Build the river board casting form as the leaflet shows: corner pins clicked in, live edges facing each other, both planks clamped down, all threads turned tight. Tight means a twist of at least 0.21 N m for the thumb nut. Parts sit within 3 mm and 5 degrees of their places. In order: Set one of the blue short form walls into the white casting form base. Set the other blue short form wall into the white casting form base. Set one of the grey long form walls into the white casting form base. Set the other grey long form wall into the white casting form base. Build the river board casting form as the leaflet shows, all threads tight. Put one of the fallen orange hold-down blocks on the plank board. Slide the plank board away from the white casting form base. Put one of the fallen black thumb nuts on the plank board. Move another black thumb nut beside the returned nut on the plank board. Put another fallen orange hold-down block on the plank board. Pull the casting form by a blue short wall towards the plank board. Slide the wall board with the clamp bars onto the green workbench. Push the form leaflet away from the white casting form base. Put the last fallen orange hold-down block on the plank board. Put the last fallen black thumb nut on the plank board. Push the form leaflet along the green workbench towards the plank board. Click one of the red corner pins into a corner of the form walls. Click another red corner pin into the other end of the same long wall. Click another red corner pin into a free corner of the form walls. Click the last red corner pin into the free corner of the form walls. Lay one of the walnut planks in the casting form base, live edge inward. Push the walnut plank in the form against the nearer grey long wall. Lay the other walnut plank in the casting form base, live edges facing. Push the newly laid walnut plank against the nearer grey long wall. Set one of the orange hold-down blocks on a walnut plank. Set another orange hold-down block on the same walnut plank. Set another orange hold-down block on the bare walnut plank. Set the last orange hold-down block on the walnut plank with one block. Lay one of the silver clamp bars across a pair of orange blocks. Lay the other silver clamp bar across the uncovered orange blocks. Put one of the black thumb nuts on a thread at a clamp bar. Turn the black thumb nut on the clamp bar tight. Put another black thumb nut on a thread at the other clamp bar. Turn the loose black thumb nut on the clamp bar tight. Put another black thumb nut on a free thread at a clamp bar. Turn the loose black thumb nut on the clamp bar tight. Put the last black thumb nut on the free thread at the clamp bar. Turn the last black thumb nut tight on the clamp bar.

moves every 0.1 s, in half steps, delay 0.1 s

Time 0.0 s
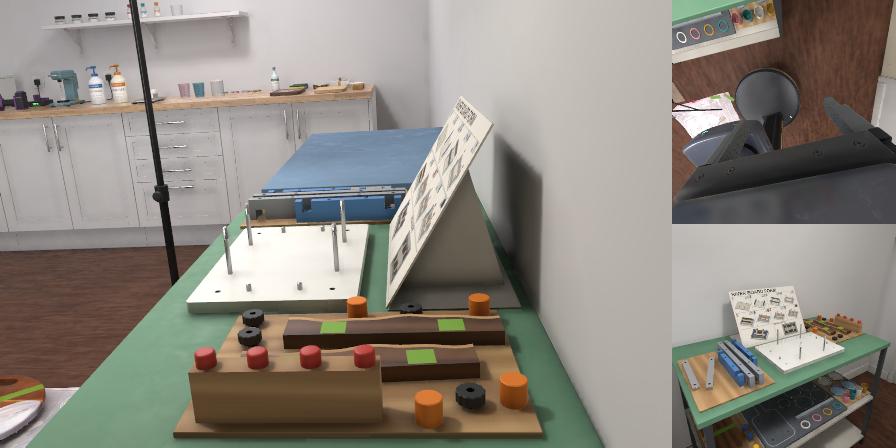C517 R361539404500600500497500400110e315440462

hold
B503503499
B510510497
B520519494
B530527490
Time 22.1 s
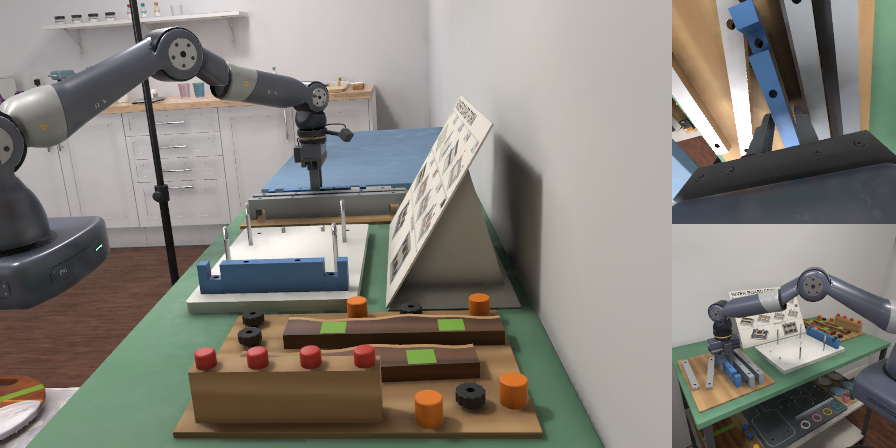C517 R487590600500600499489500401031e424502550

hold
hold
R499498497500500500469
hold
hold
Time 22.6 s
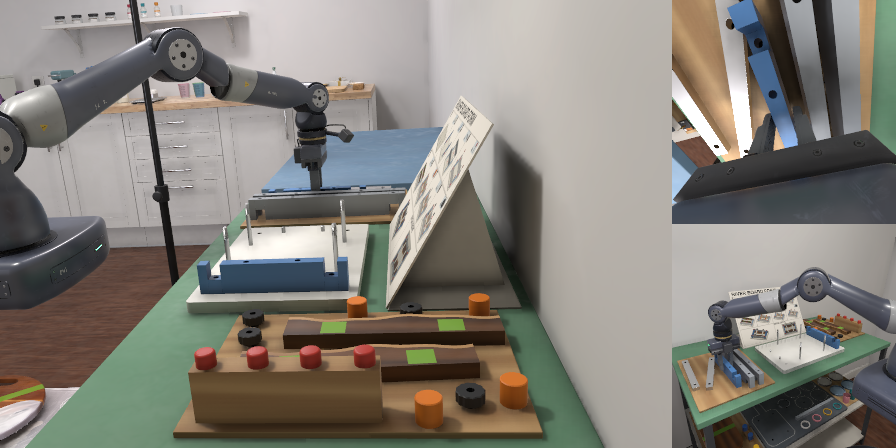C517 R487590600500600499489499401023e424502550

hold
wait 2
R498490499
R498476499
R497454496
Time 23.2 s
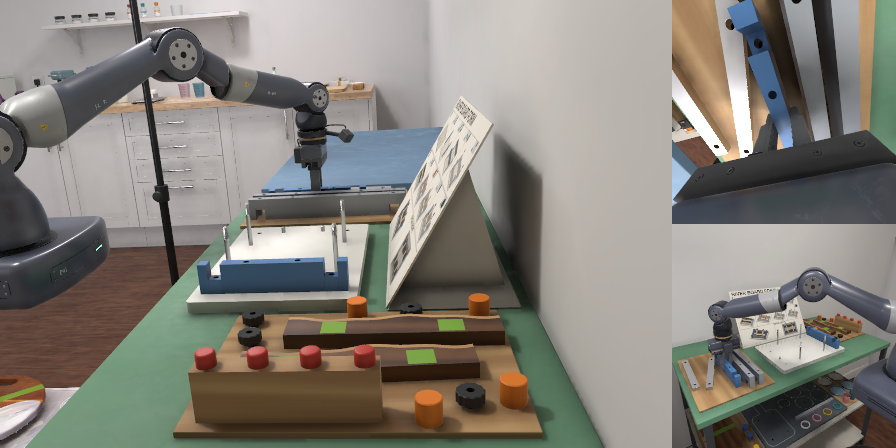C517 R487590600500600499489499401020e424502550

R497432489
R495428470
R491440439
R488462415
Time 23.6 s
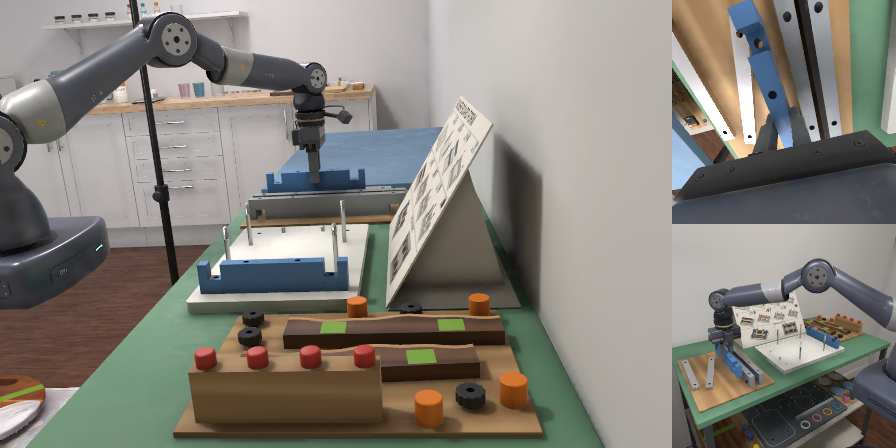C517 R486578597500600499489500401020e422494547

R486478398
R485492391
R485500391500502500500
R485506391
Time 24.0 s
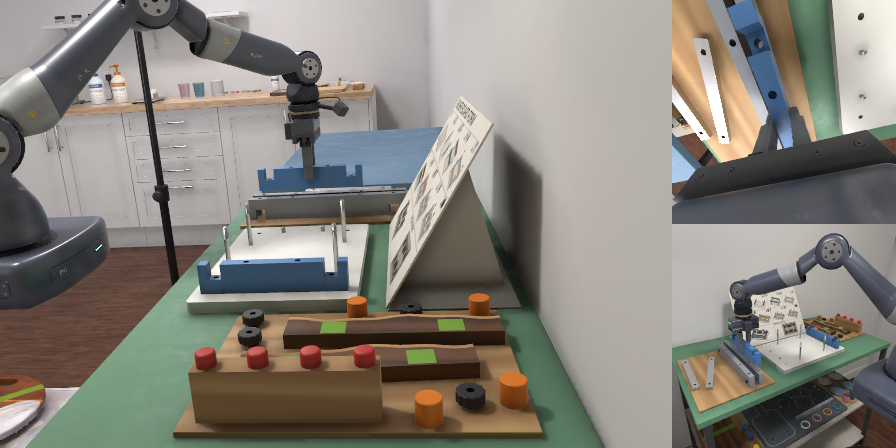C517 R484573576500600500489500401020e419477535

R484508392
R485514395
R486524405
R491528430
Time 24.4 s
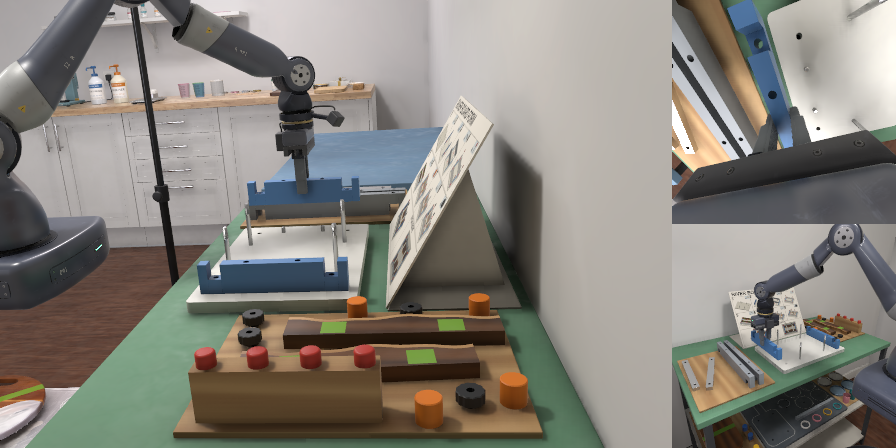C517 R481576553500600500488500401020e417468523

R494526463
R497520485
R498510495500502500500
hold
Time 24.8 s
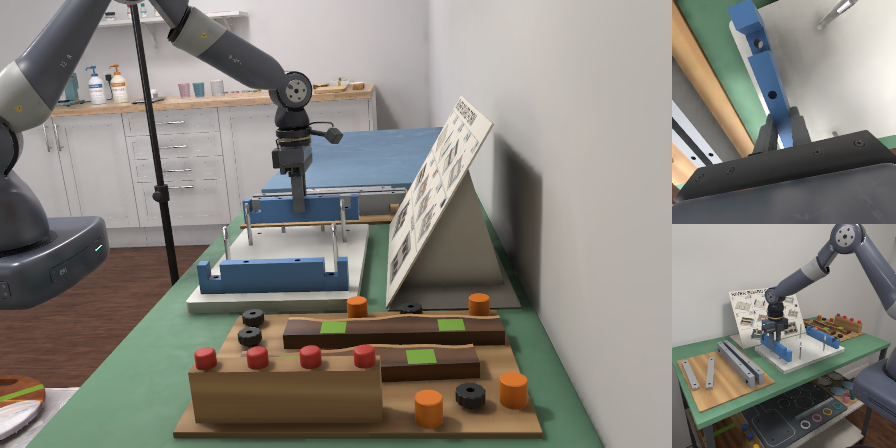C517 R480582543500600500488500401020e419468519

hold
hold
R499500497
R499506497
R499510497
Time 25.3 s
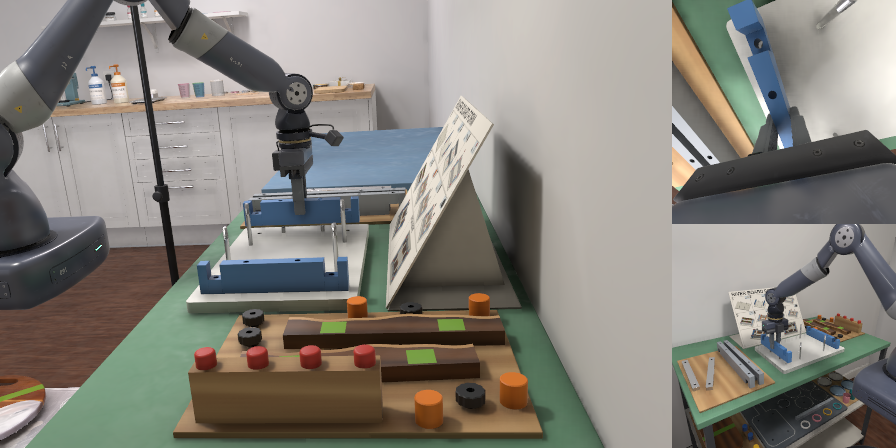C517 R480583543500600500488500401020e419469519

R499510497
R501508494
R502508492
R502506492
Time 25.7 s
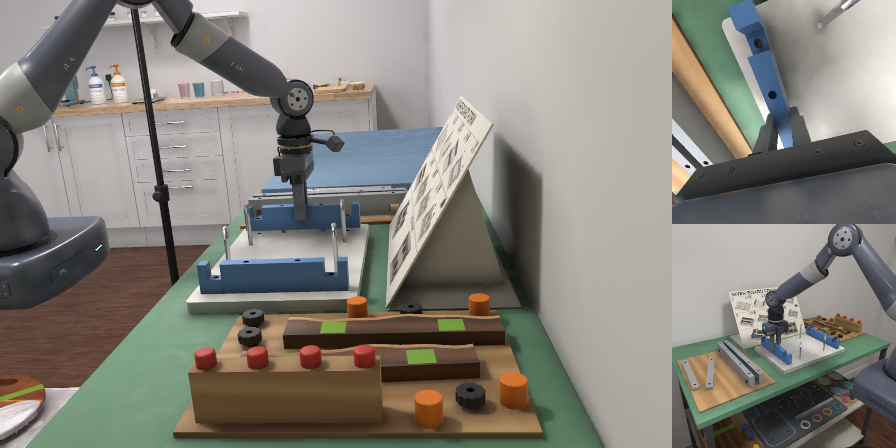C517 R480585542500600500488500401020e420470520

R502506492498500499500
R501504494
R500504496
hold
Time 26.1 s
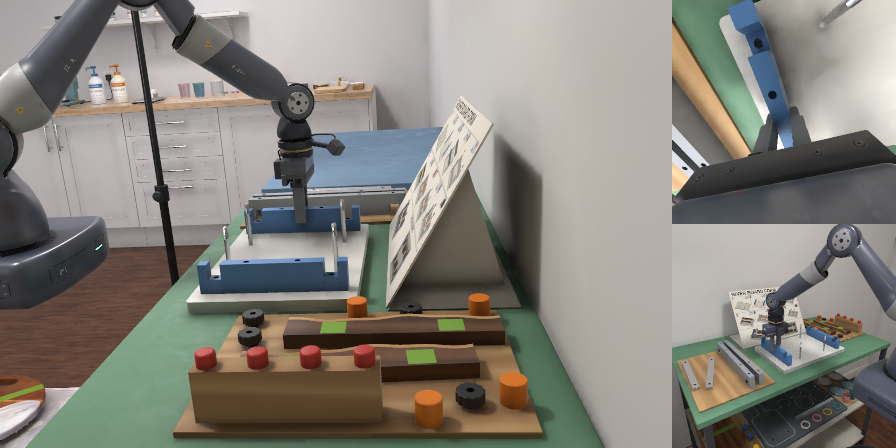C517 R480587542500600501488501401020e421471520

hold
hold
R500500496498500499510
R500500496498500499508
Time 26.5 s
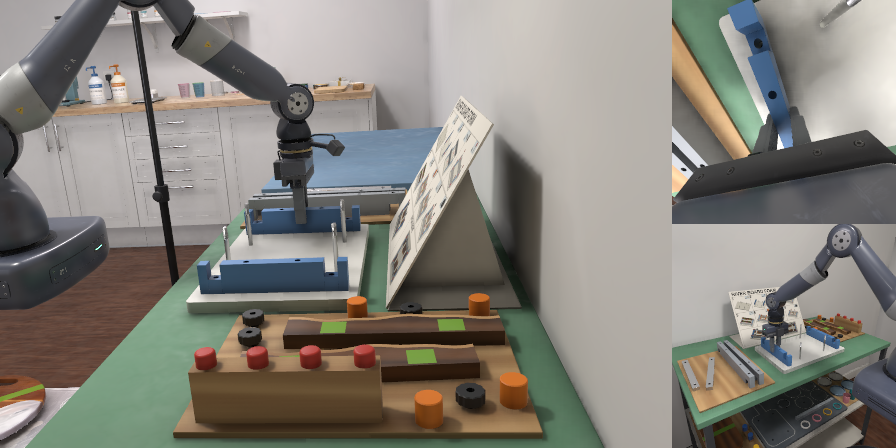C517 R480587542500600500488500401020e421471520

hold
hold
R498492499
R498480499
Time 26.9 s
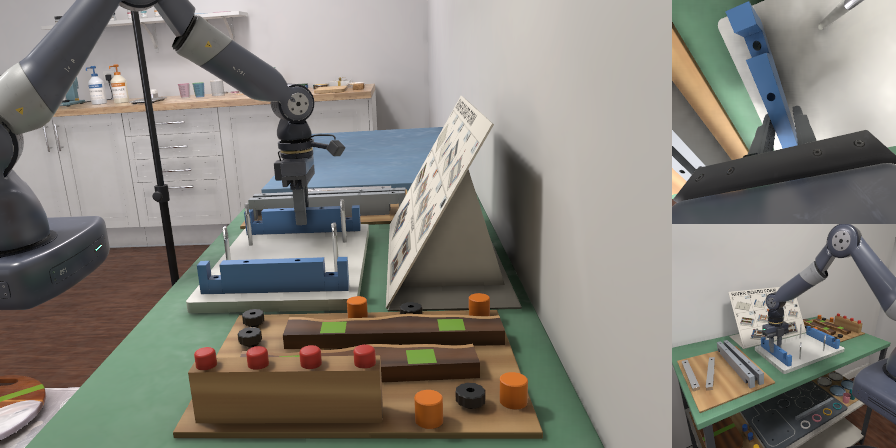C517 R480587542500600500488500401028e421471520

R498464499
R499448502
R505444516
R510456541
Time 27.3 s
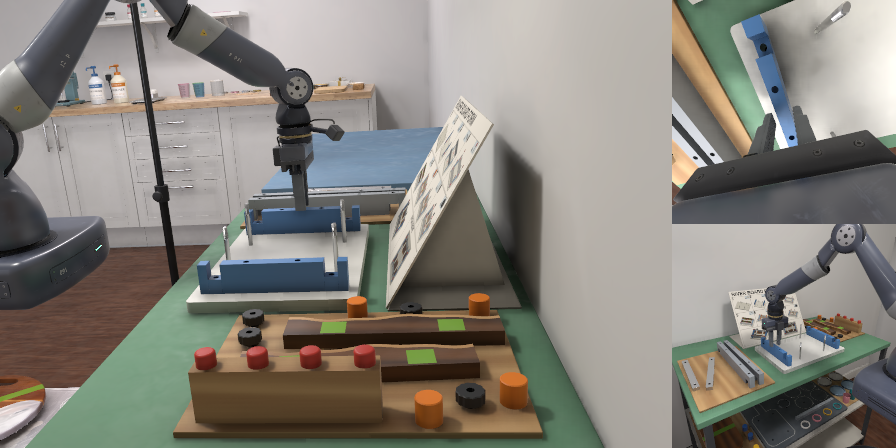C517 R481579543501600500488500401028e418468519

R518470566
R524482584
R528490593
R529496596500498500500
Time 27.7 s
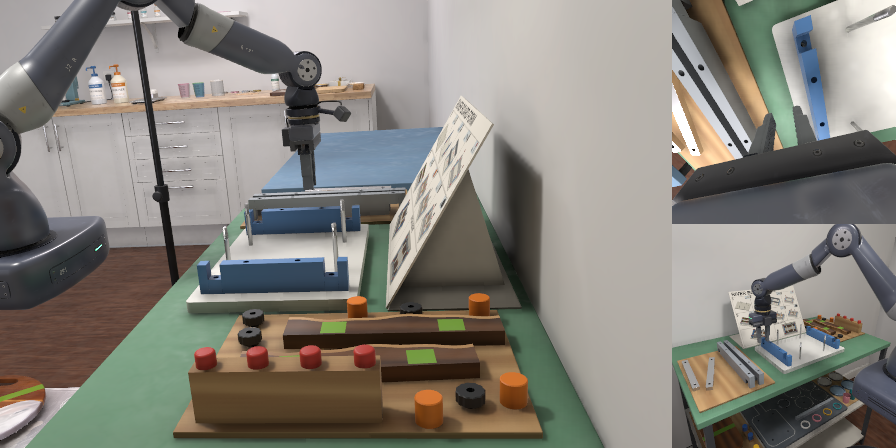C517 R485573558500600499488499401028e418470525

R525504590
R522514579
R516522556
R508524529
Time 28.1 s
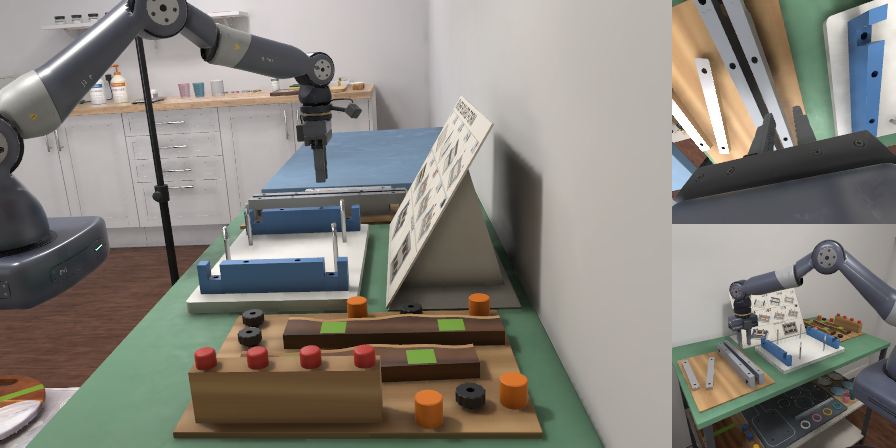C517 R491575577500600499489499401028e423483536

R502516510
R501506503
R498502499
hold
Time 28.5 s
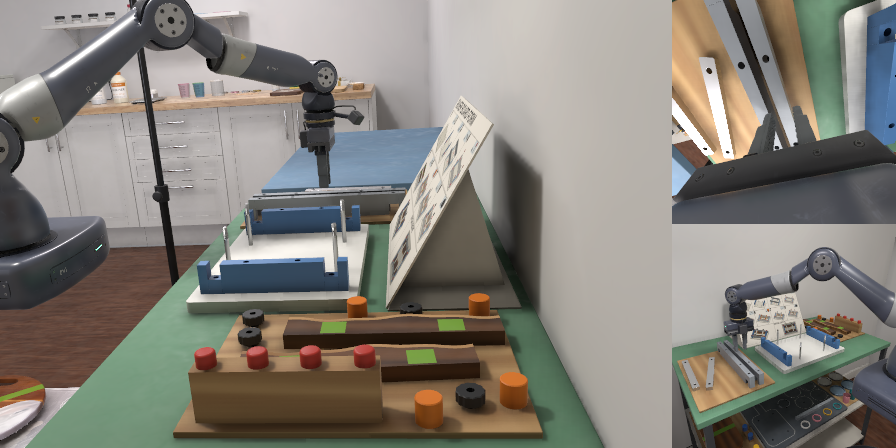C517 R492578580500600499489499401028e425488538

hold
hold
R498512499
R498526499
R498536499
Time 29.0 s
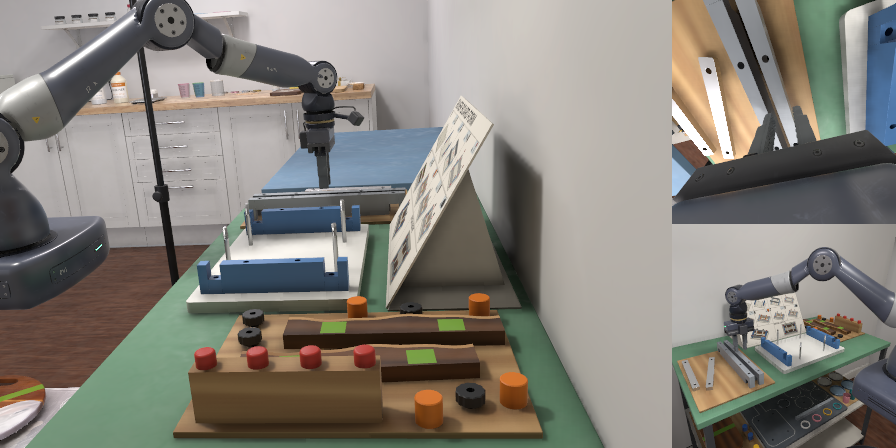C517 R492580580500600499489499401028e425488538

R498540499
R499536497
R499524497
R498514499
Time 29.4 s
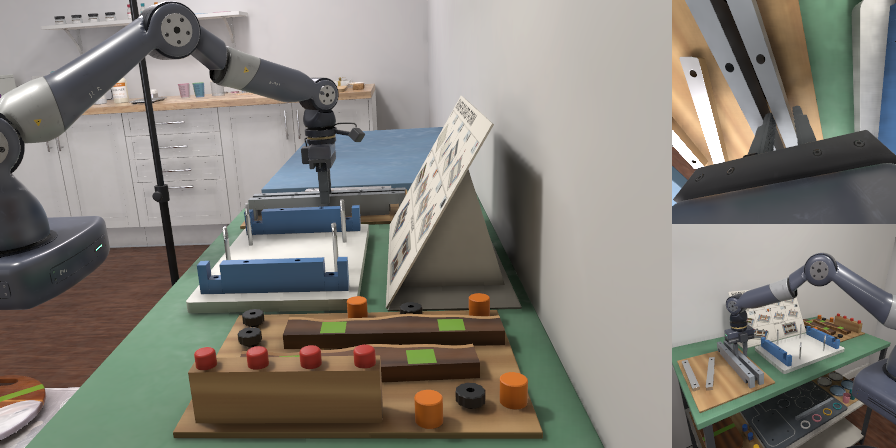C517 R492588580500600499489499401028e427492540

R498504499
hold
hold
R498498499502500501472
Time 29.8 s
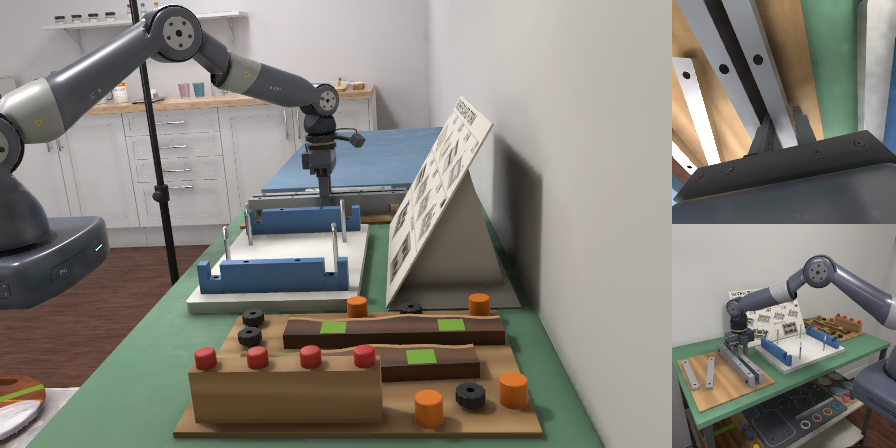C517 R492590580500600499489499401028e427493540

hold
R498498499500500500500
hold
R498490499
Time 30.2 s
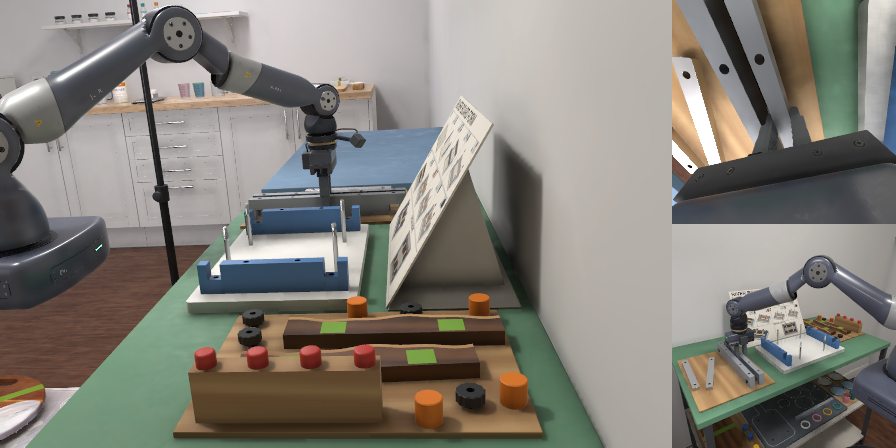C517 R492590580500600500489500401020e427494540

R498476499
R497454496500498500500
R497434492500496500500
R501424480500490500500
